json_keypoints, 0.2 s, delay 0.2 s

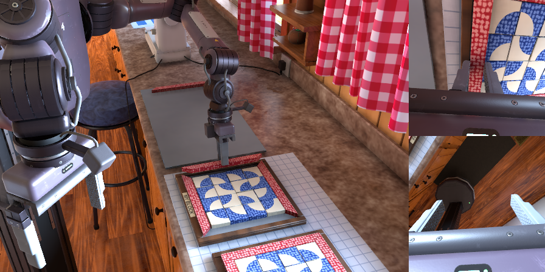R 468 -336 361, 0 0 -100, 0 -100 0, 110. L 420 287 62, 13 -14 -98, 65 -73 19, 22. Base. Camera 826 -625 762, -39 76 -53, 90 44 -2
{"right": {"points": [468.4, -336.0, 480.7, 468.2, -270.9, 360.7, 468.2, -400.9, 360.6]}, "left": {"points": [404.1, 303.8, 179.5, 433.4, 271.7, 65.7, 405.8, 302.8, 57.6]}, "base": [0.0, 0.0, 0.000]}

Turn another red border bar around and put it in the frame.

{"right": {"points": [468.4, -335.8, 480.6, 468.2, -270.8, 360.6, 468.2, -400.8, 360.6]}, "left": {"points": [403.8, 304.0, 175.3, 431.4, 273.9, 61.0, 407.6, 300.7, 54.0]}, "base": [-0.1, 0.1, 0.000]}
